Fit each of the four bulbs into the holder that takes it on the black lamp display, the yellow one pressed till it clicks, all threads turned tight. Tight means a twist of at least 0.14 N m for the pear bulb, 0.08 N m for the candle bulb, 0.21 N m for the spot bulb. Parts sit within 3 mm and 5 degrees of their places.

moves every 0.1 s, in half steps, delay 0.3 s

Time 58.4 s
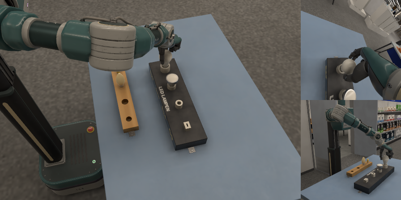C553 R515684445500600500533500595059t515509625i524584626m506584625r490540566l478539559e479592357

R496500502500418500500
R498500502500402498500
R498500504500390500500
R498498504500388500500
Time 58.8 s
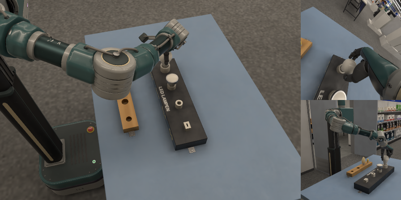C553 R515684444499600500495500600059t515509625i524583626m506584625r490540566l478539559e477611355

R498498502500388500500
R498498500498386498500e510484635
R496498502496386498500
R498494502496388498500
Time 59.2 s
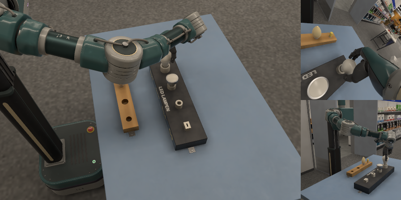C553 R514684445499600501422499563059t515509625i524583626m506584625r490540566l478539559e480618372

R498496500496406498500
R500496498496434498500e491486564
R500498498498462498500
R500496500498484498500
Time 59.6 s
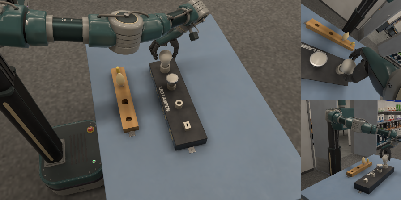C553 R514684445499600502400499497059t515509625i524583626m506584625r490540566l478539559e481616397

hold
hold
hold
hold
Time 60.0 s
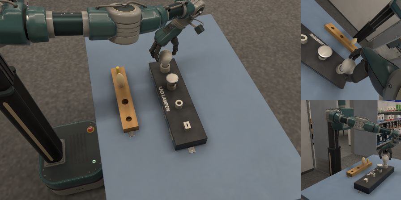C553 R514684445499600501406499465059t515509625i524583626m506584625r490540566l478539559e480614404

R496500500
hold
R496500498
hold
R496500500
hold
Rt500503500i500497500m500497501
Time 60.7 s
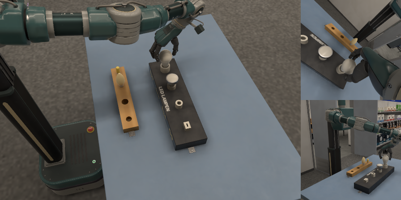C553 R514684444499600500406500465059t515509625i524583626m506584625r490540566l478539559e480614404

Rt500504500i500495500m500495501
Rt500504500m500495500
Rt500504500i500495500m500494500
Rt500499500i500495500m500494500
Rt500499500i500498500m500499500
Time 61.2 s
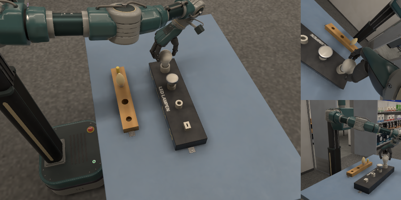C553 R514684444499600500406500465053t515512625i524580626m506580626r490540566l478539559e480614404

Rt500506500i499498500m500498499r500500499
Rt501514498i499496499m500496498r500500497l501501498
R498498502500506500500t501518498i499493499m500493498
R496498502500526500500i499492499m500492498r500500497l501501497
R496498500500550498500t501516498i499490499m500490498r500500497
R496498500500580498500l500500498
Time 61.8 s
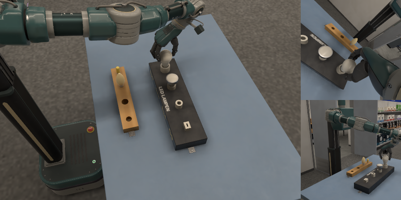C553 R514684444499600500406500465050t515513625i524578626m506578626r490540565l478539559e480614404

R496498500500600500500r500500497l500500498e510510415
R498498500502610500500
R498498500502612500500r500500497l500501498e499502378
R498498500502612498500
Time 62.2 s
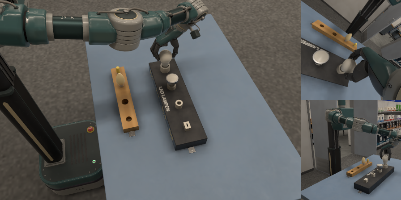C553 R514685444500600500400500498047t515514625i524577626m506577625r490540561l479540556e481615397

R498498500500612498500r500501498l500501498
R498498500500610498500e480488396
R498498500502604500500
R498498500502588498500r499501499l500501499e490458445
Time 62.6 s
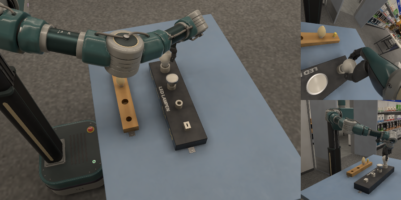C553 R514685444500600500429500570047t515515625i524577626m506577625r491540558l479541553e481616373

R498498500500572498500
R498498500500564498500
R498498500500562498500r500501499
R496498500500556500500
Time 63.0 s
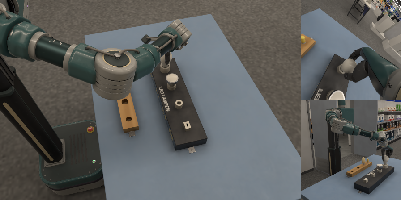C553 R515685444499600500494500600047t515515625i524577626m506577625r490541557l478541552e477611355

R496498500500552500500e500488498
R496498500498552500500
R496498500498558498500
R496500500498570498500
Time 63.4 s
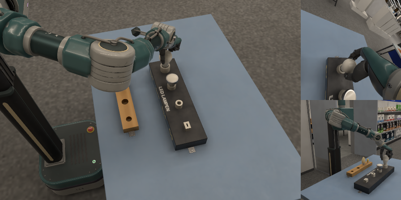C553 R515685444499600500537500593047t515515625i524577626m506577626r490542556l478542551e478601353

R496498500498584498500
R496498500498596498500
R496498500498604498500e514536559
R498498500498610500500
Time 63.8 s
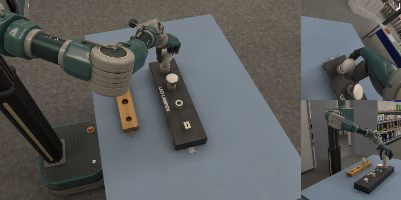C553 R515685444499600500572500569047t515515625i524577626m506577626r490542556l478542551e477606352

R498498502498612500500e515534591
R496498500498612500500
R496498500496612500500e505534595
R496498502496608500500
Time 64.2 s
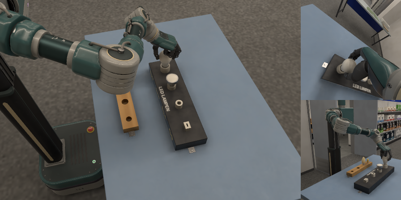C553 R515685444499600501600501503047t516515625i524577626m507577626r490542556l478542551e479614362

R496498502498602500500e500514586
R496498500498588500500e501492570
R496496500498568500500t505516497r500501500e502486556
R498496502498544500500e499488536
